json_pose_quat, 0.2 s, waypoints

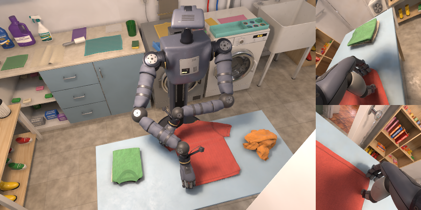R 673 -167 24, -1 0 -100, 100 -1 -1, 37, tips 15 21 124, 21 73 125, 4 73 125, -13 74 122, -28 76 109. L 376 -234 28, 0 0 -100, -52 86 0, 37, tips 15 -21 124, 21 -73 125, 4 -73 125, -13 -74 122, -28 -76 109. Base. Camera 1116 -384 1237, -65 11 -75, 23 97 -6
{"right": {"position": [0.673, -0.167, 0.024], "rotation": [0.002, -0.709, -0.705, 0.002], "gripper": 0.037, "thumb": [0.015, 0.021, 0.124], "index": [0.021, 0.073, 0.125], "middle": [0.004, 0.073, 0.125], "ring": [-0.013, 0.074, 0.122], "little": [-0.028, 0.076, 0.109]}, "left": {"position": [0.376, -0.234, 0.028], "rotation": [0.001, 0.268, -0.963, -0.001], "gripper": 0.037, "thumb": [0.015, -0.021, 0.124], "index": [0.021, -0.073, 0.125], "middle": [0.004, -0.073, 0.125], "ring": [-0.013, -0.074, 0.122], "little": [-0.028, -0.076, 0.109]}, "base": [0.000, 0.000, 0.000]}

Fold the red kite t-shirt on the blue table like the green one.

{"right": {"position": [0.673, -0.167, 0.019], "rotation": [0.001, -0.709, -0.705, 0.003], "index": [0.021, 0.072, 0.125], "ring": [-0.013, 0.073, 0.122], "little": [-0.027, 0.076, 0.109]}, "left": {"position": [0.375, -0.237, 0.021], "rotation": [0.001, 0.268, -0.963, 0.001], "ring": [-0.013, -0.073, 0.122], "little": [-0.027, -0.075, 0.109]}}
